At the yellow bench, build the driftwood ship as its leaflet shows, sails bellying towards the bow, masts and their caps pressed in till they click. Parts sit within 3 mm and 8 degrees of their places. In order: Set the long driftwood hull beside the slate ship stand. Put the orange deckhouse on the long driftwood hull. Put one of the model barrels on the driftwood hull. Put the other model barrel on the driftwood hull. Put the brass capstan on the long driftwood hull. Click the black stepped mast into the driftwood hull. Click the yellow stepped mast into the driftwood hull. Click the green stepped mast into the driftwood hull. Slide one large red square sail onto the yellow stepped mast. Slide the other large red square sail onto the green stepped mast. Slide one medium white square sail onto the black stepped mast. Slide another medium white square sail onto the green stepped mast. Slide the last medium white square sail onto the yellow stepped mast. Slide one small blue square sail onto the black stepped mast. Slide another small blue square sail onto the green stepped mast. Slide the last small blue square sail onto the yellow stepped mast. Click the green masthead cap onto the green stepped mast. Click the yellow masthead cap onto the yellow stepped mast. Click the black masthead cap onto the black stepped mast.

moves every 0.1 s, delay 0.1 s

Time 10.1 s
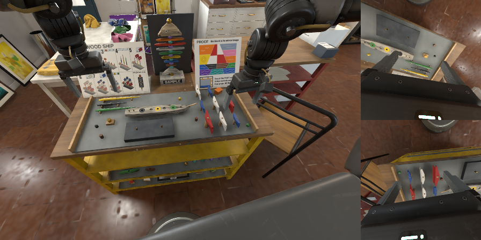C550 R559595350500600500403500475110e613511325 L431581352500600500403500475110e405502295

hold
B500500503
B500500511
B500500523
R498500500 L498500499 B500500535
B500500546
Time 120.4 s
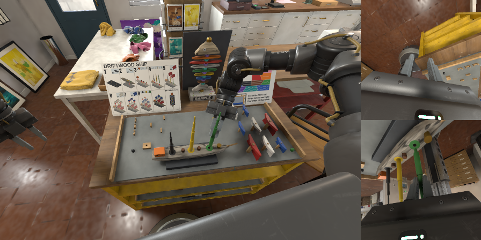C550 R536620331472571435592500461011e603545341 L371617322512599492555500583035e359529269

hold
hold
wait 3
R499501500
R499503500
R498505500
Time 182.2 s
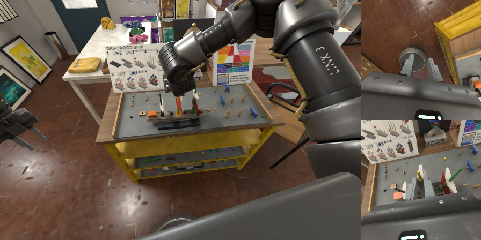C549 R500602388493564576599495513016e549516341 L371617322511599492555500583035e359529269

R500510500
R500504499
hold
R500501500
hold
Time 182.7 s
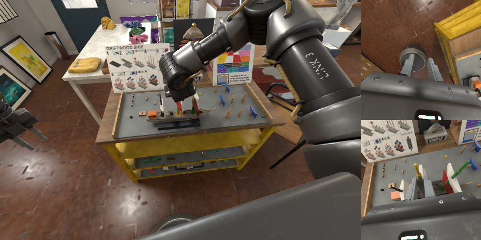C550 R500607387493564576599495513016e548520343 L371617322512599492555500583035e359529269

R500501500
R500500500
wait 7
R500500500500500500523
hold
hold
hold
hold
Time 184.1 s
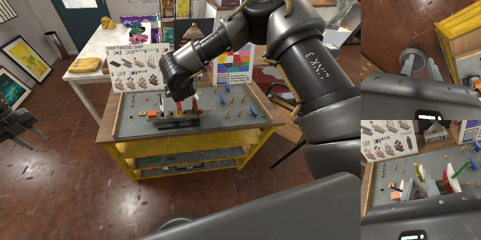C550 R500607387494564576599495513037e548520342 L371617322512599492555500583035e359529269

hold
hold
hold
R501494492500500500496
R502486484
R502473478
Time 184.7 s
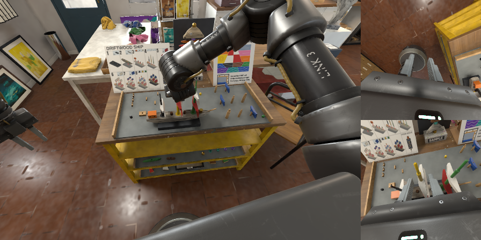C550 R500605384493564576599495513035e548517341 L371617322512599492555501583035e359529269

R506465478
R525474484498500500500
R547492491495501500500e548486499
R562511496494501500500e561500504
R564521497494500500500e565511505
